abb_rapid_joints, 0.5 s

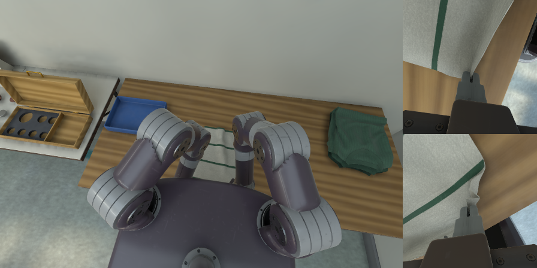R joints -22 71 52 85 -3 -31 54, 215 -120 48, 1 4 -100, -49 -87 -4, 2. L joints -31 68 70 68 1 -35 -61, 211 101 30, 13 -7 -99, -99 1 -13, 2. Torso joints 968. Base. Head 8 62. Camera 6 9 1025, 46 7 -88, 14 -99 0
T_ROB_R: MoveAbsJ [-21.8,71.4,52.2,85.5,-3.3,-30.8,53.8], vmax, fine, tool0;
T_ROB_R: g_MoveTo 2.4;
T_ROB_L: MoveAbsJ [-31.1,68.0,69.7,68.3,1.1,-34.6,-61.0], vmax, fine, tool0;
T_ROB_L: g_MoveTo 2.0;
Set_torso [967.8];
Set_base [0.0,0.0,0.0];
Set_head [8.1,62.0];

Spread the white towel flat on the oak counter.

T_ROB_R: MoveAbsJ [-18.5,73.0,52.1,88.2,-1.5,-36.1,70.3], vmax, fine, tool0;
T_ROB_R: g_MoveTo 5.4;
T_ROB_L: MoveAbsJ [-31.1,67.4,69.9,68.8,1.1,-34.7,-60.9], vmax, fine, tool0;
T_ROB_L: g_MoveTo 0.3;
Set_torso [965.6];
Set_base [0.0,0.2,0.0];
